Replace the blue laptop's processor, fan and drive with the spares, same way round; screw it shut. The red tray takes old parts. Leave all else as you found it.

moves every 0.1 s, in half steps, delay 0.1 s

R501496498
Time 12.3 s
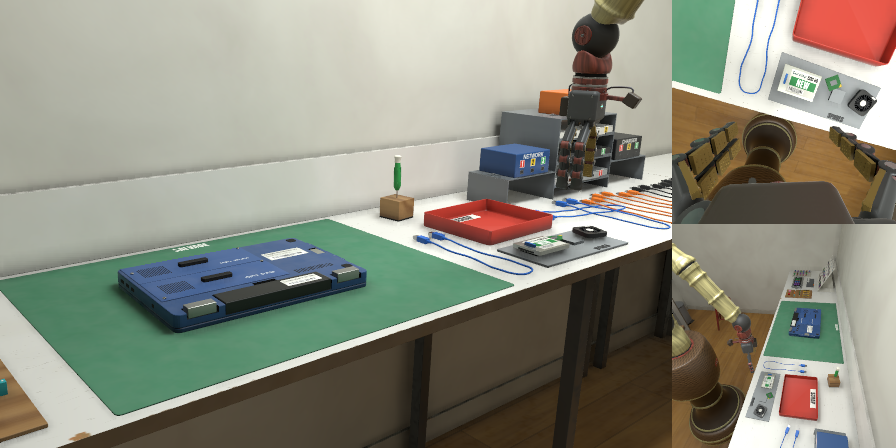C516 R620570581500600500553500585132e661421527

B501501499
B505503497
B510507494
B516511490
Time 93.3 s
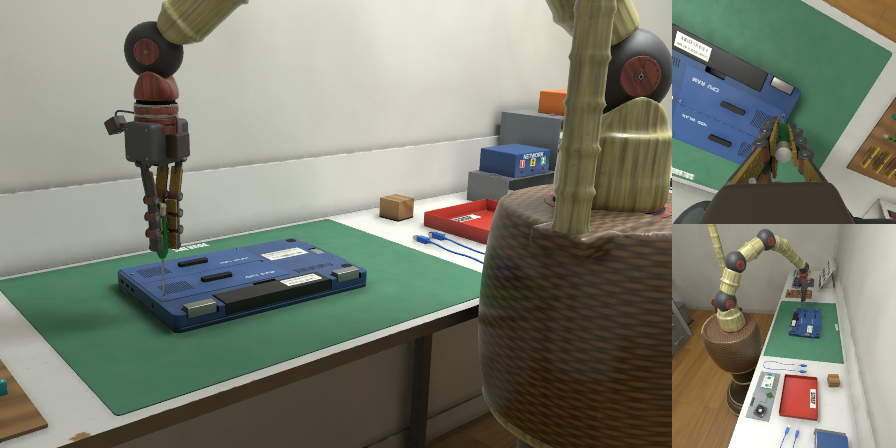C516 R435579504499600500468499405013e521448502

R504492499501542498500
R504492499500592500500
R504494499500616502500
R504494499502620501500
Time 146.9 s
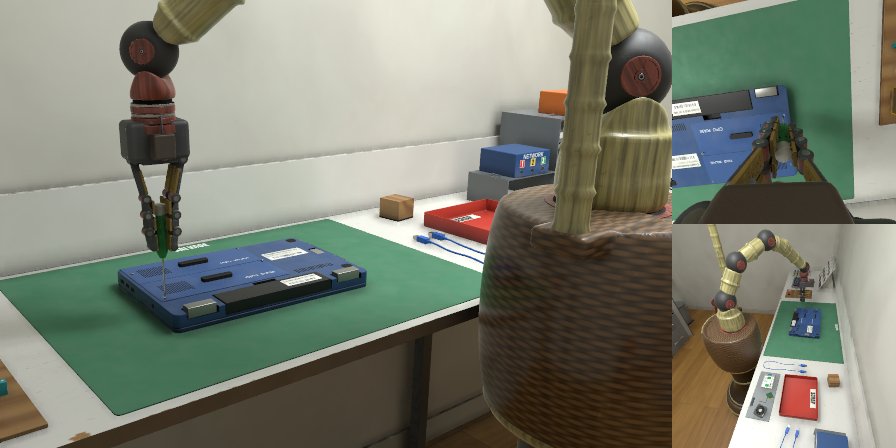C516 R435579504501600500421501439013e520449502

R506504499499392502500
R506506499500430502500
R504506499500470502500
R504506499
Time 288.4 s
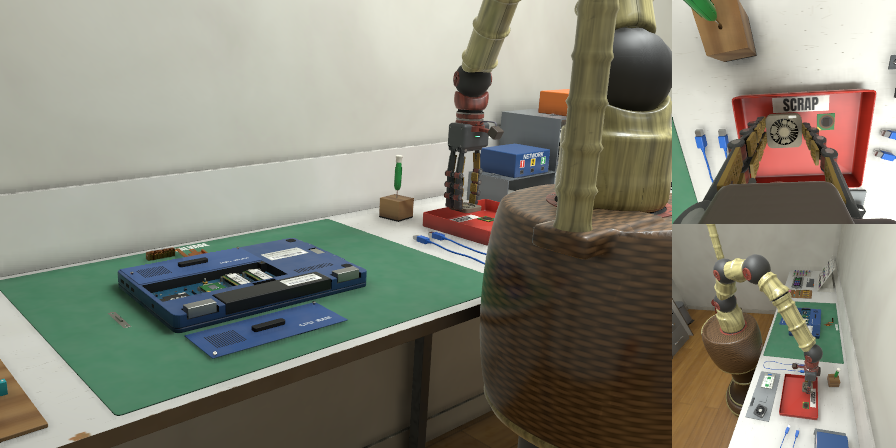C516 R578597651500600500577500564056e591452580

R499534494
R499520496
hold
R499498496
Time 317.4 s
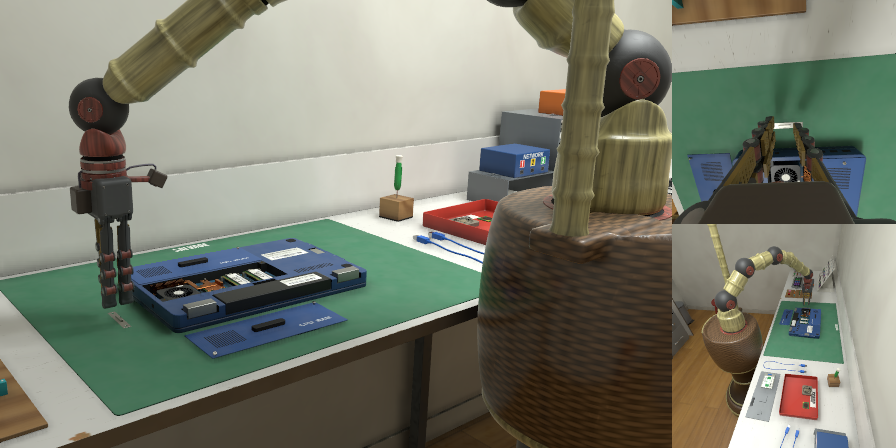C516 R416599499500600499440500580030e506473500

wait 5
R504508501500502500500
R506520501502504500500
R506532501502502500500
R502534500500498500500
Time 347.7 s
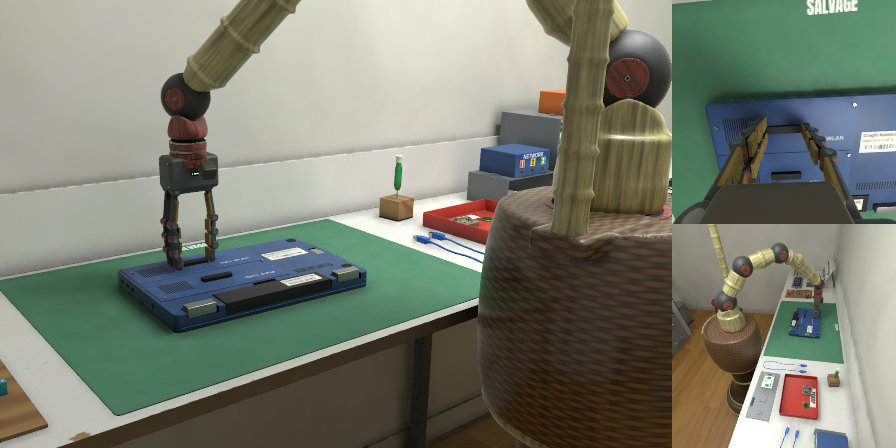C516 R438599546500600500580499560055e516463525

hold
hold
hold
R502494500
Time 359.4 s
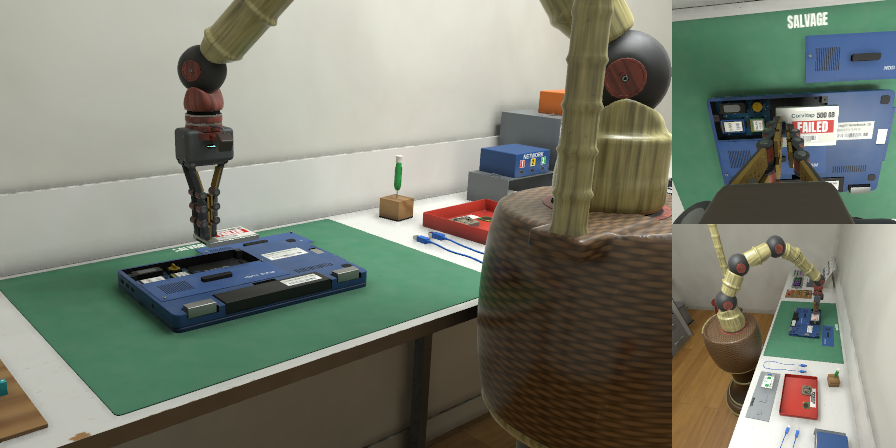C516 R445586551499600500580500560005e524453526

R613468562
R620480565
R624490566
R627494569501498498500
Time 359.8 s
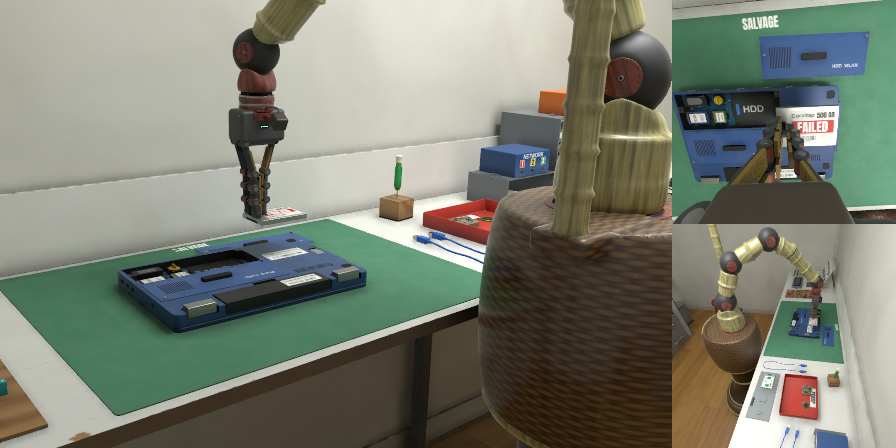C516 R468580564499600500580501560005e538441530

R629494571
R631496570500498498500
R631496570
R631498570501498498500
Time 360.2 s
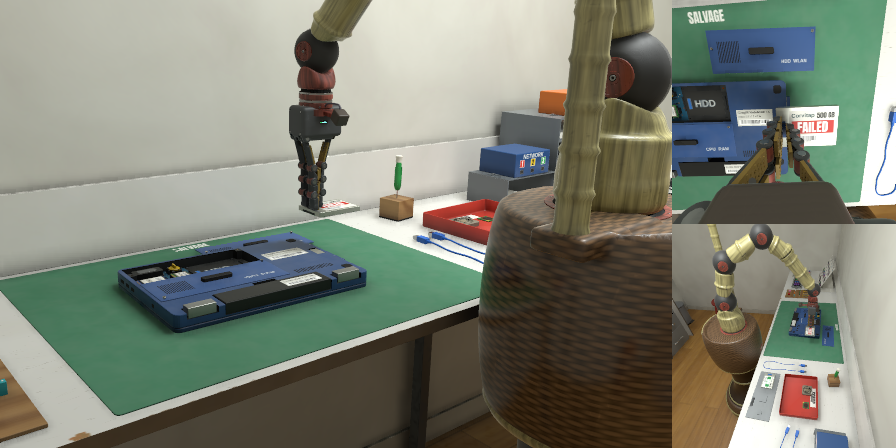C516 R495580579499600499579501561005e552435537

R629498571
R629496571501498498500
R629496571
R631498570501498498500
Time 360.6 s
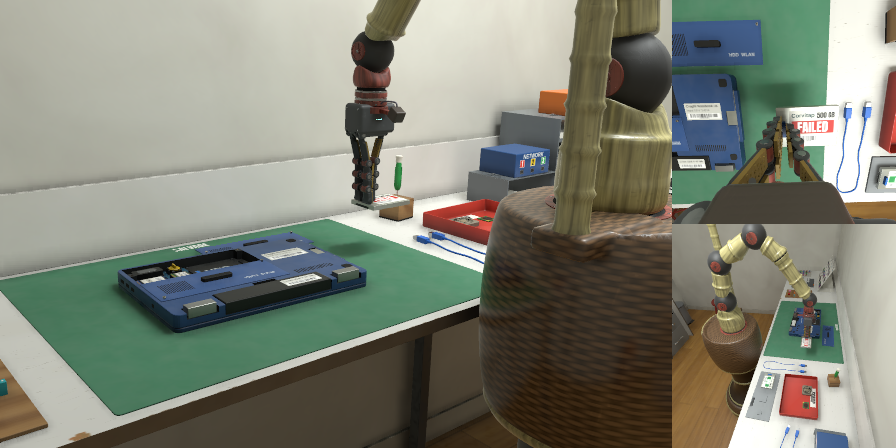C516 R521580593499600499578501562005e565431543

R631498570501496498500
R632498572501494498500
R630496573
R630498573
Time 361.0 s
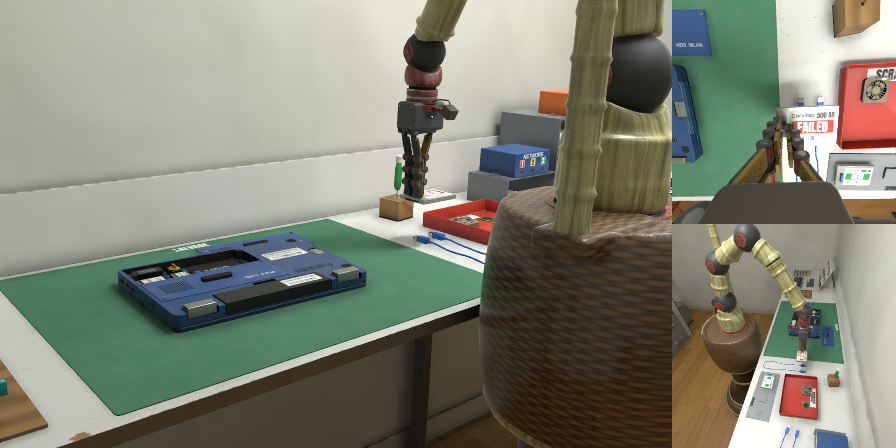C516 R548580608499600499577501564005e578430549

R627502571
R625506570
R618514565
R611522561
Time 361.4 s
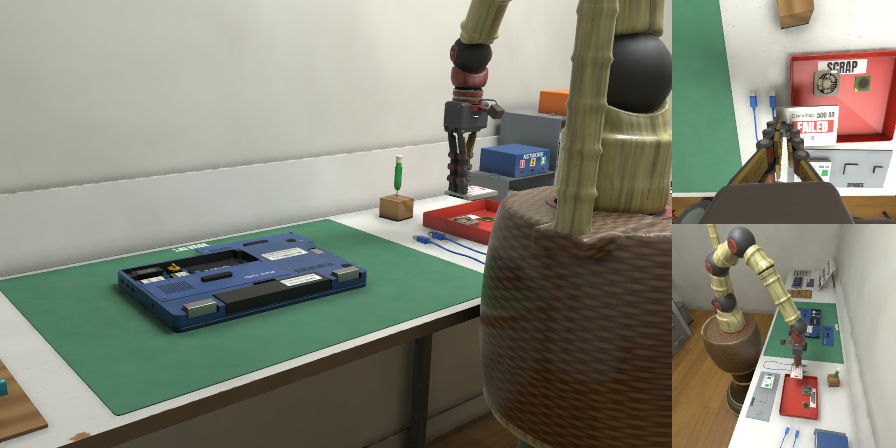C516 R573581623499600500577501564005e589431557

R594538550
R571546539
R540544522
R516532507
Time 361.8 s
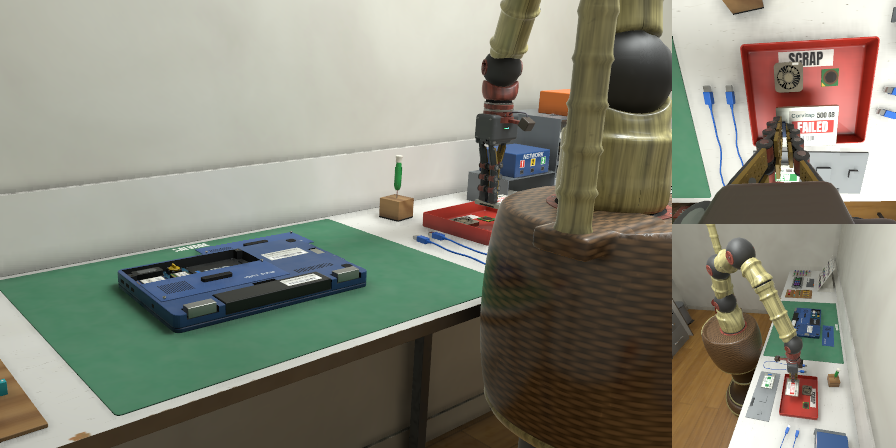C516 R591589633500600499577501564005e598438567

R504514499
hold
Re502514500
R500498500
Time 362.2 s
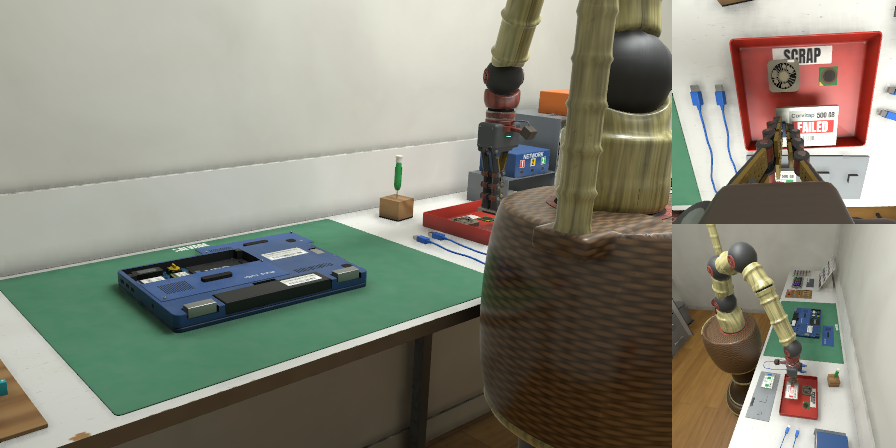C516 R592593633500600500577500564005e598441569

hold
hold
hold
hold
hold
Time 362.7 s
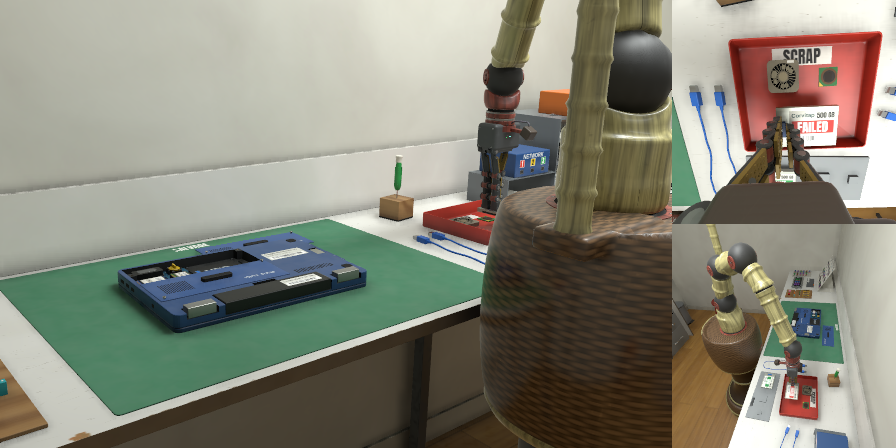C516 R592593634500600500577500564005e598441569

hold
R499496496
R497496495
hold
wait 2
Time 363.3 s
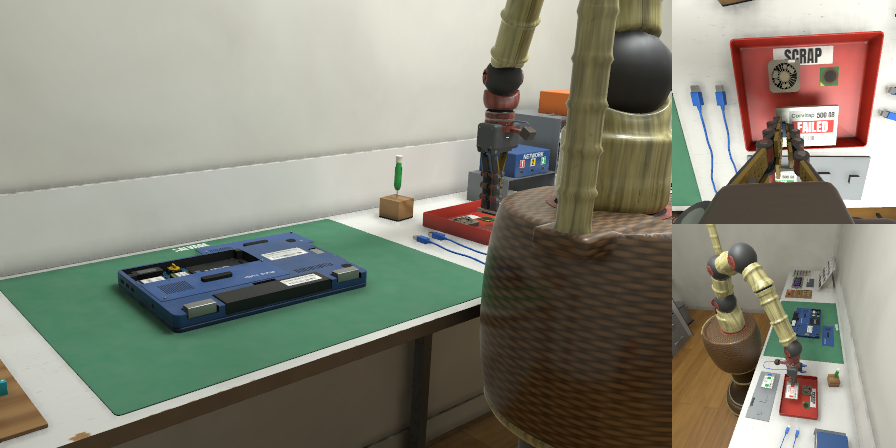C516 R592593633500600500577500564005e598441569

R502510500
R502528500
R500542498
R500544498
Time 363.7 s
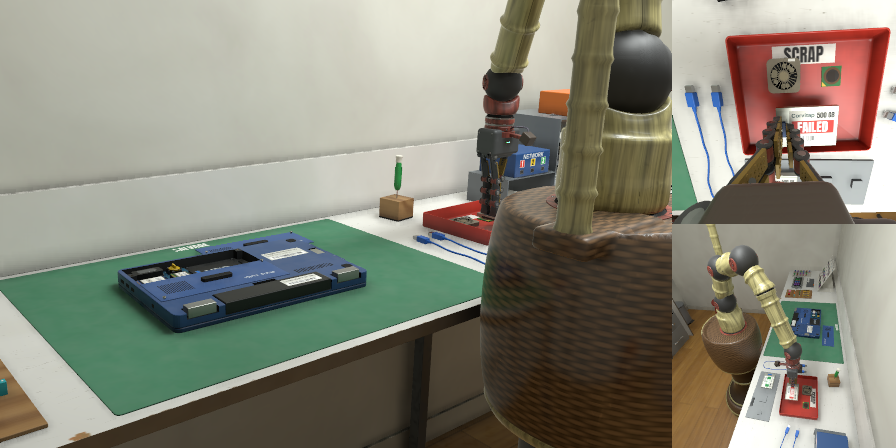C516 R592597634500600500577500564005e598443571

R499534496
R501520496
hold
hold
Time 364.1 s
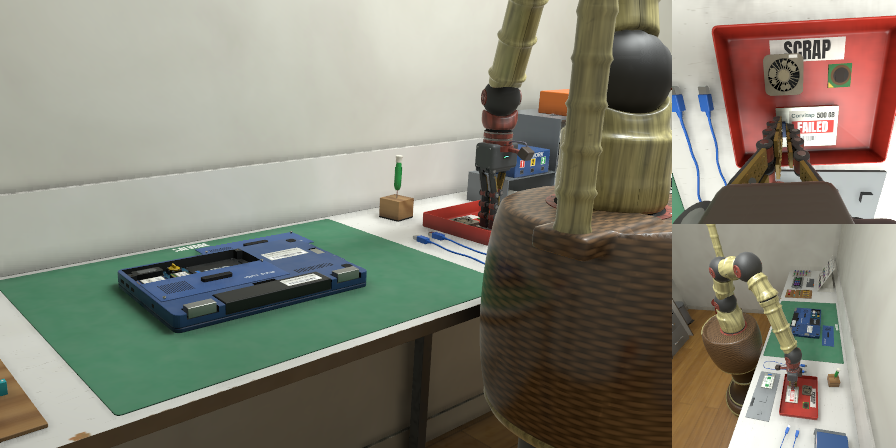C516 R592604633500600500577500564005e598448575

hold
hold
R500498498500500500512
hold
R500496498
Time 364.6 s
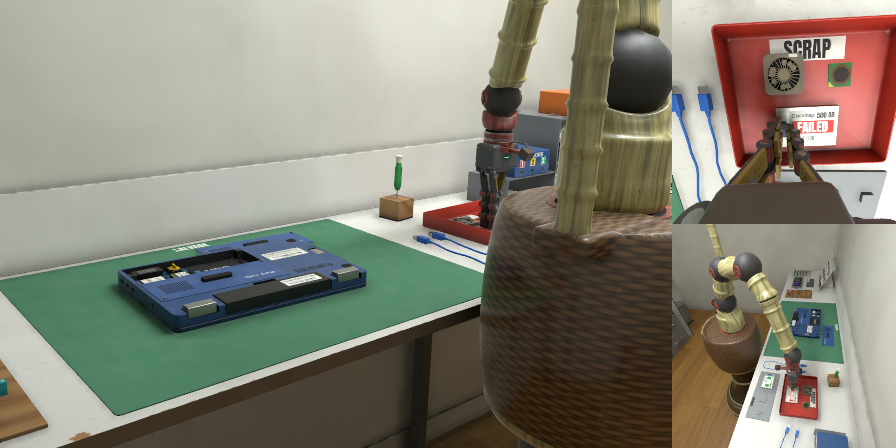C516 R592604633500600500577500564005e598448575

hold
hold
hold
hold
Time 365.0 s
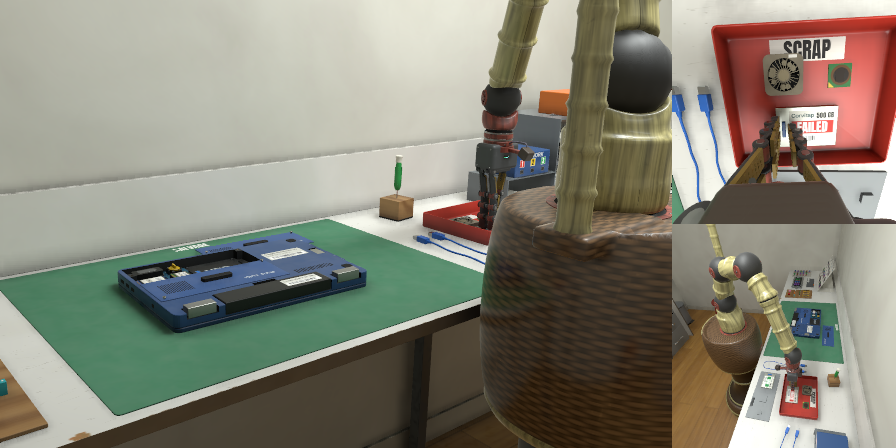C516 R592604634500600500577500564016e598448575

hold
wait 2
R500478498
R501458496
R502440491
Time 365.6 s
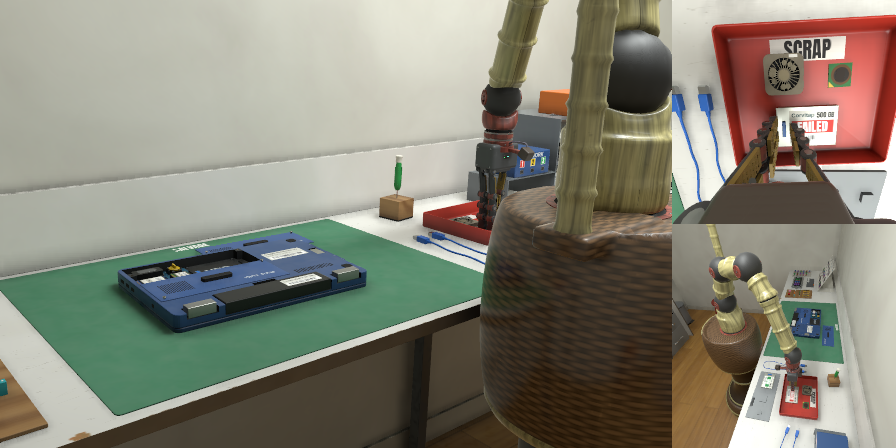C516 R592603633500600500577500564018e598448574

R505436478
R516448443500502500500
R527464405500504500500
R537482374498508500500
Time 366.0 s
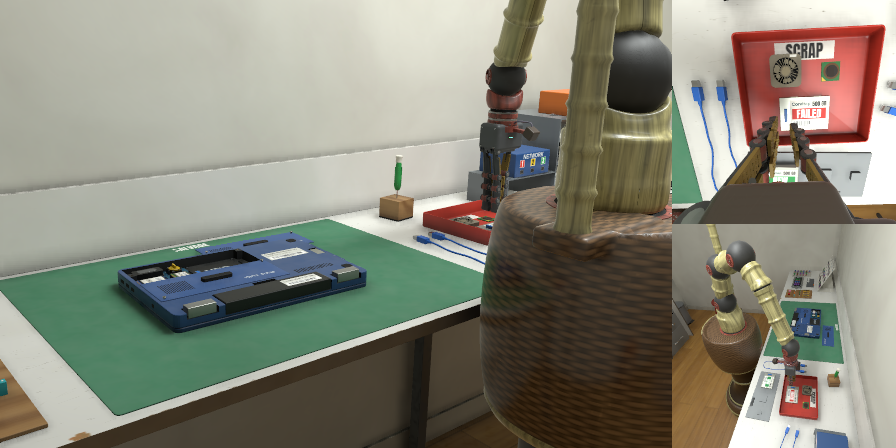C516 R593592629500600501577499564018e599439566

R537492368498508500500
R534502379498506500500e517478441
R527508403e512488456
R518514434
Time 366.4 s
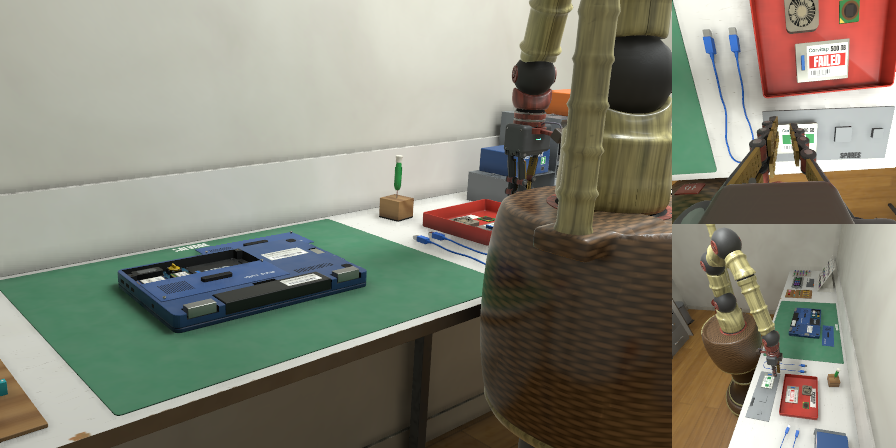C516 R601590603499600501580500560018e603431551

R510514465
R504510483
hold
hold
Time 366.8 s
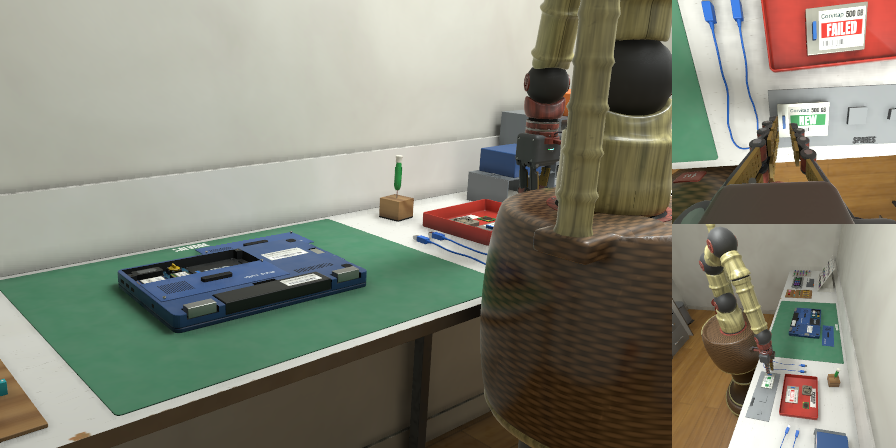C516 R604593594500600500580500560018e605431548

hold
hold
hold
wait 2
R500510498502498500500
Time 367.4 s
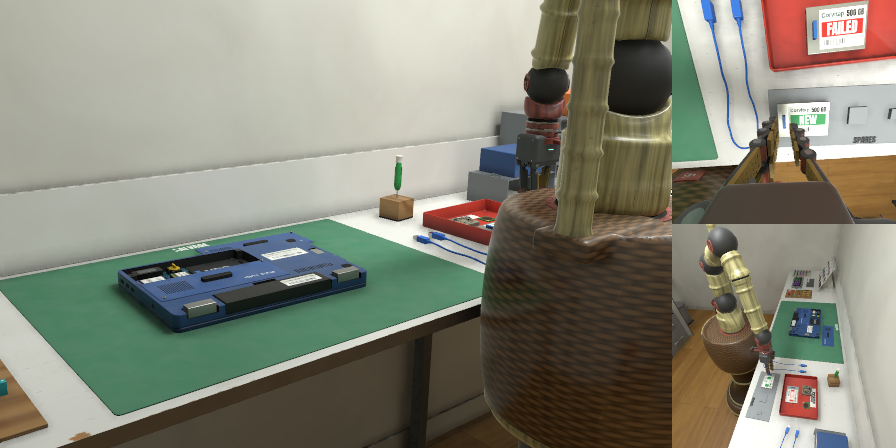C516 R604593594500600500580500560018e604431548

R500524498502496500500
R500534498500498500500
R500534498500502500500
R499526496
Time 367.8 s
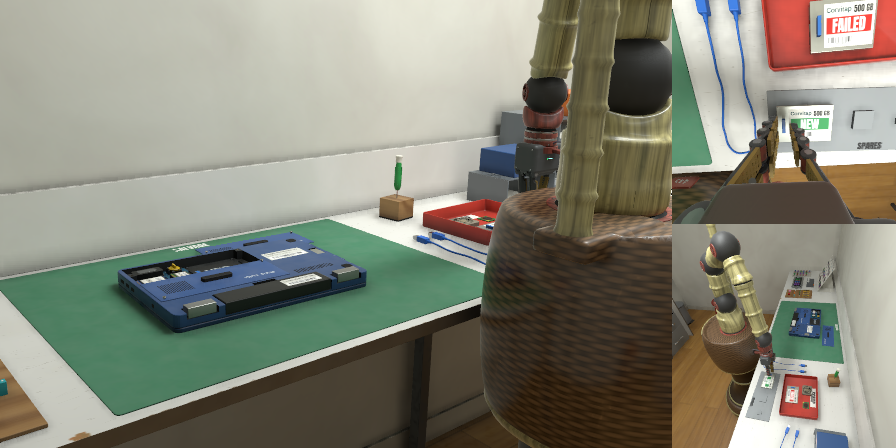C516 R603599594500600500579500561018e604434552

R499514496
R500504498
hold
hold
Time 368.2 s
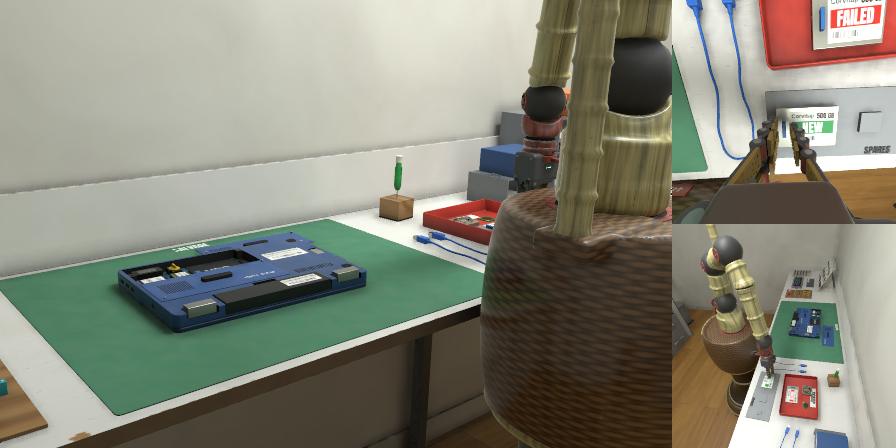C516 R603602594500600500580500560018e604436555

R501498498500500500482
hold
hold
R499496496
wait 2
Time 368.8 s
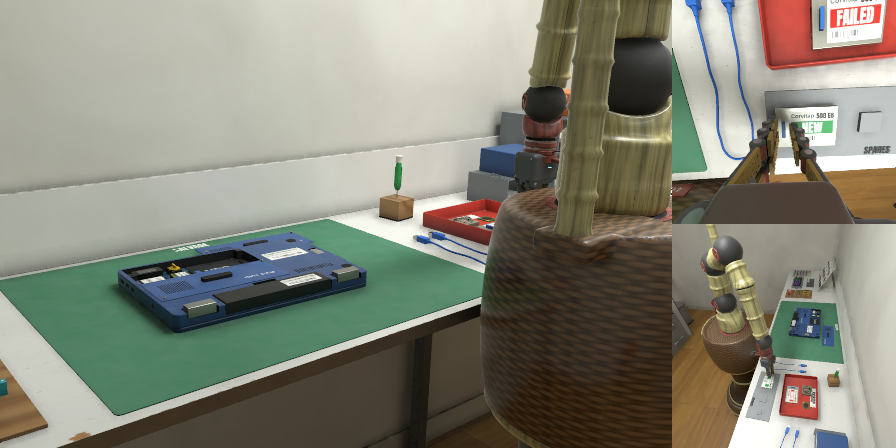C516 R604602594500600500580500560018e604437555

hold
hold
hold
hold
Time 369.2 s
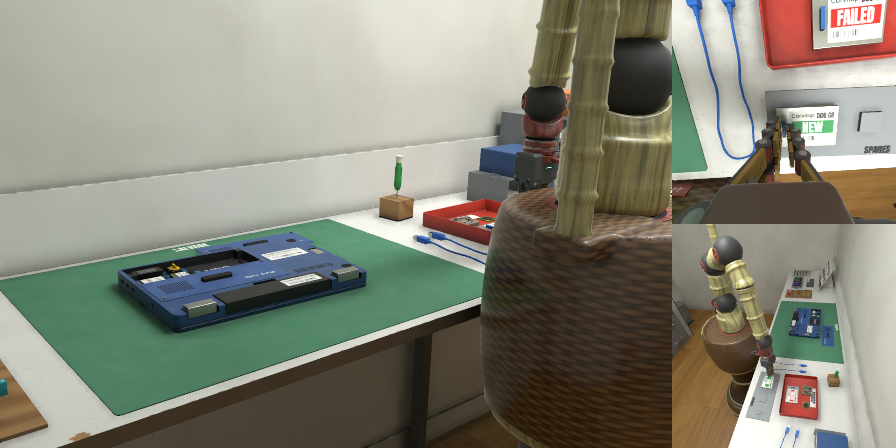C516 R603602594500600500580500560006e604437555

hold
hold
hold
hold
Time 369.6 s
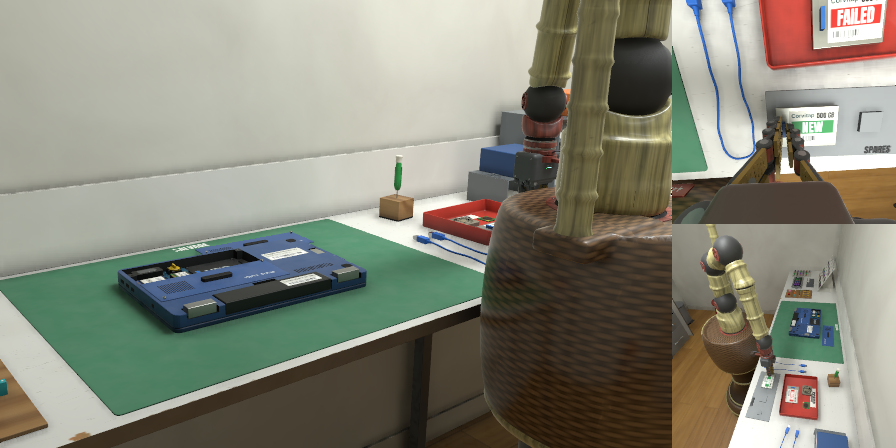C516 R603602594500600500580500560005e604437555

hold
hold
R500482498
R500462498
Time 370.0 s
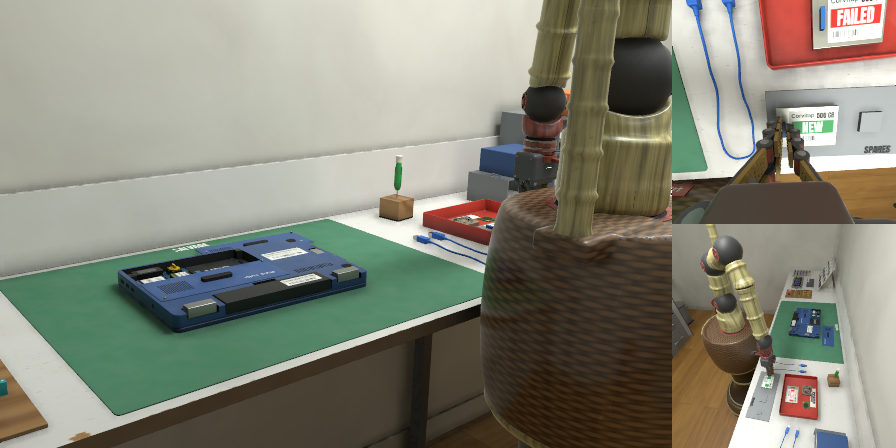C516 R603602594500600500580500560005e604437555

R495434497
R487416495
R456420486
R423436479
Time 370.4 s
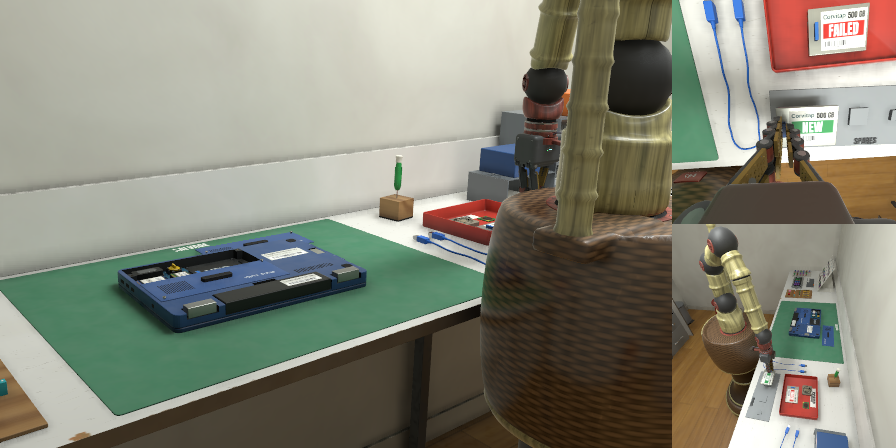C516 R602591594500600500580500560005e604429546

R397456471
R384470467
R376482463
R373488464
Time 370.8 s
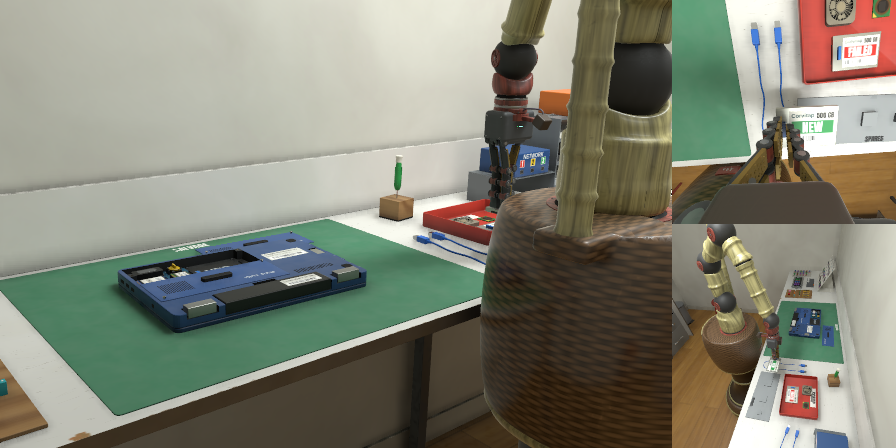C516 R583581588501600501580499560005e596423535

R370494462
R368498461
R368498461
R366498461
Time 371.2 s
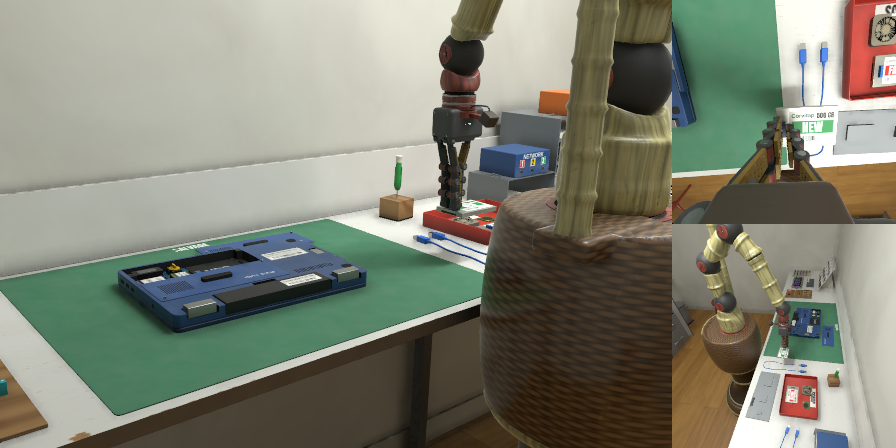C516 R560580582501600501580499560005e585423532

R366498461
R366498461
R368496461
R368498463
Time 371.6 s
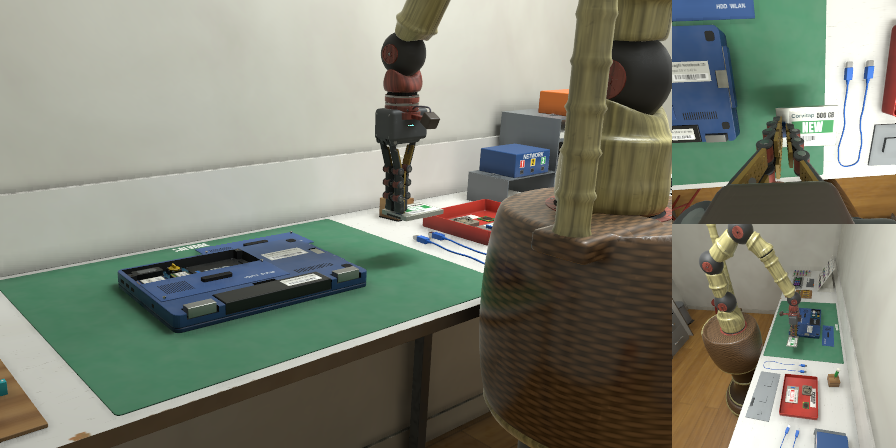C516 R529580573501600500580499560005e572426531

R368498463
R366498463
R366498463500500502500
R368498463
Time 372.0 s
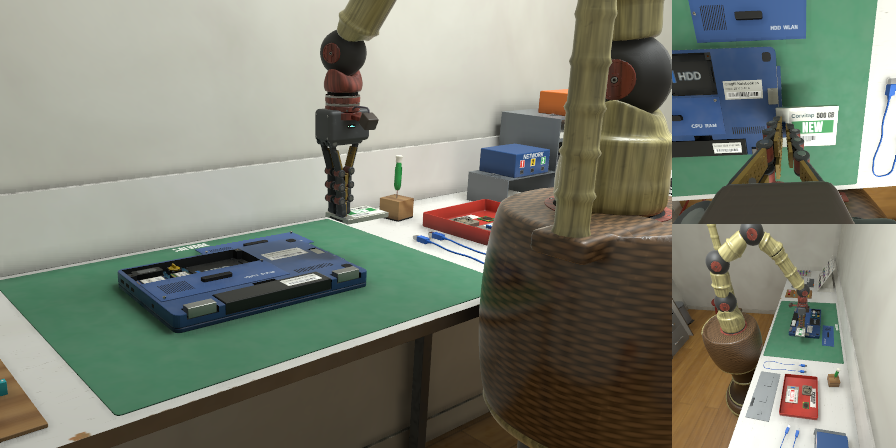C516 R501580565501600500580499560005e558431530

R368498463
R368500463
R370504462
R374508463
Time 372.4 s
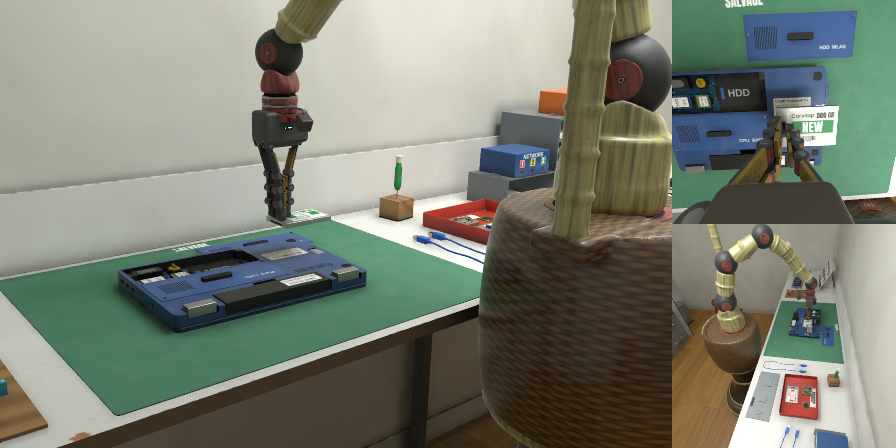C516 R473580557501600500580499560005e542438527

R381518466
R392528470
R416544474
R443552483
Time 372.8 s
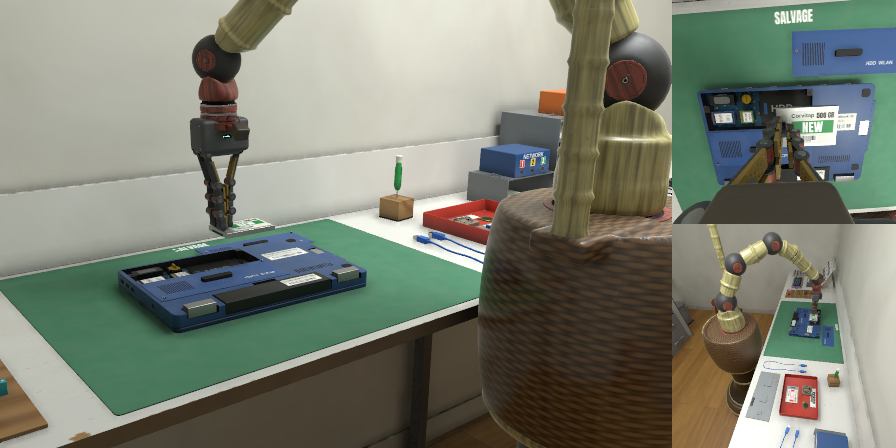C516 R448584550501600500580499560005e527450525

R471544490
R491530498500502502500
R502514500
hold
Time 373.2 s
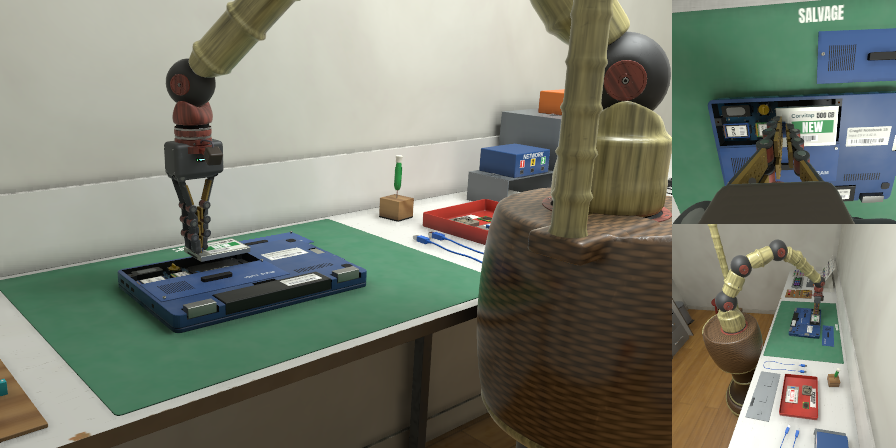C516 R440594548501600500580499560005e520459525

hold
hold
hold
hold
hold
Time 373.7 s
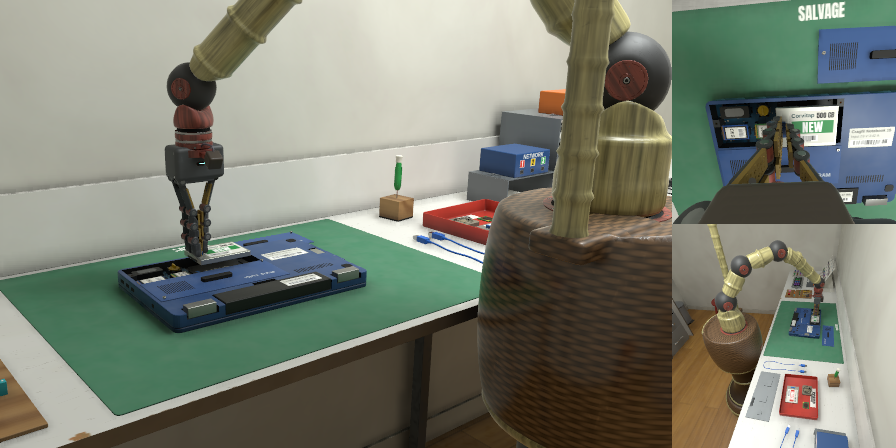C516 R440595548500600500580500560005e519459525

hold
hold
R506494501
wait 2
R502496501
hold
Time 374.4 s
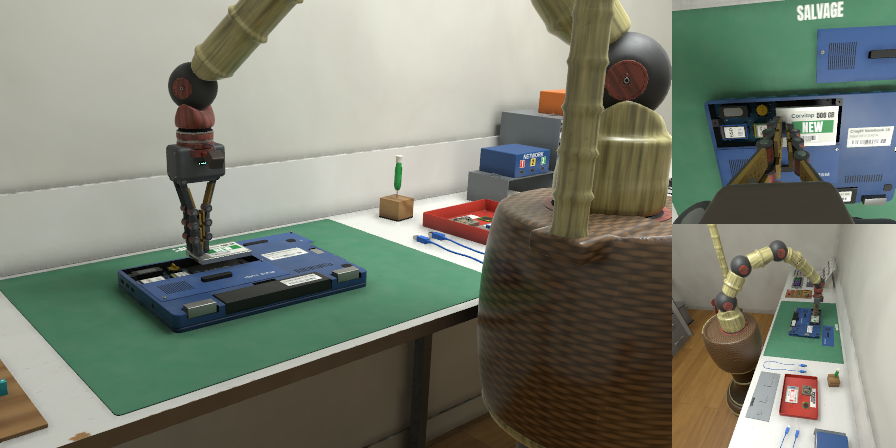C516 R441595548500600500580500560005e519459525

hold
R504506499500498500500
R504518499500496500500
R504526501500498500500
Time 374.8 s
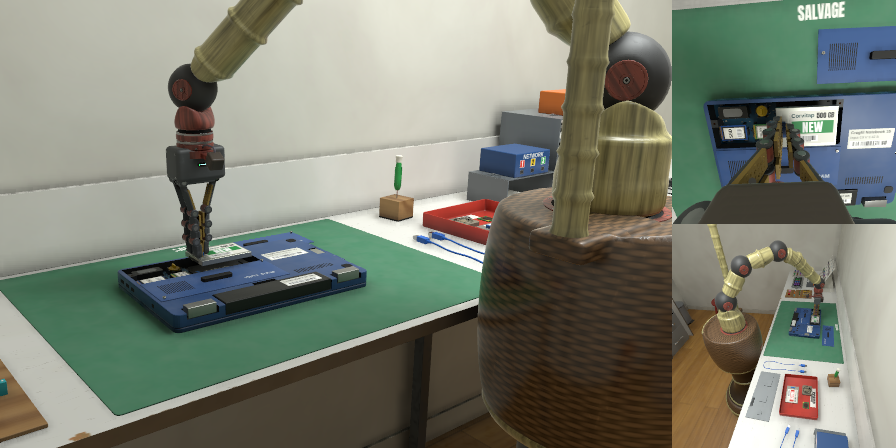C516 R441596548500600500580500560005e519459525

R502522501500502502500
R502514500
R502506500
hold
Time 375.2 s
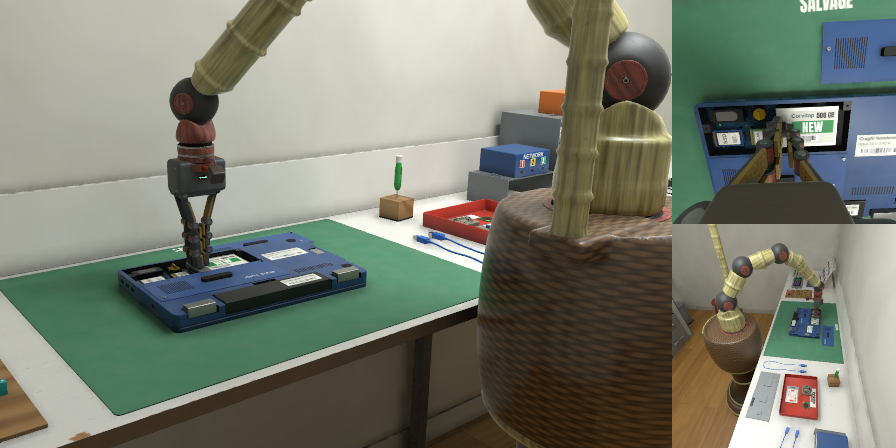C516 R440601548500600500580500560005e518463526

hold
hold
hold
R504498499500500500510
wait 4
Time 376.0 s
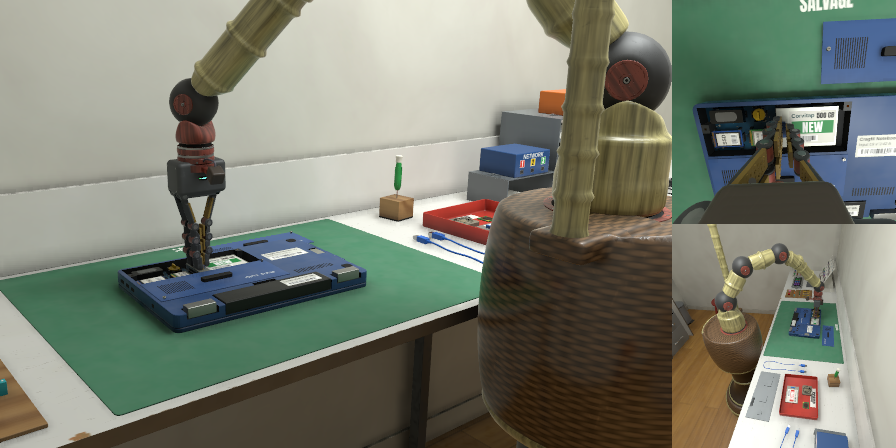C516 R440601548500600500580500560006e517463526

hold
R502496500
R502488500
R507478503
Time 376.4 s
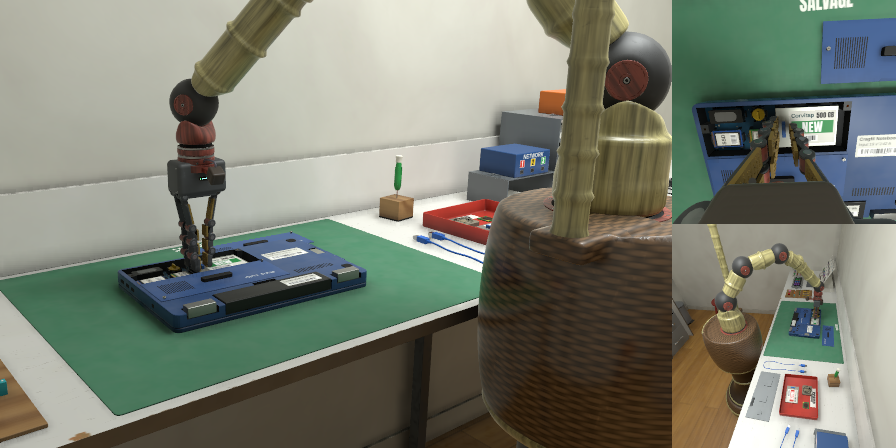C516 R441601548500600500580500560016e517463526

R519478512
R534484521
R539496526
R534504523
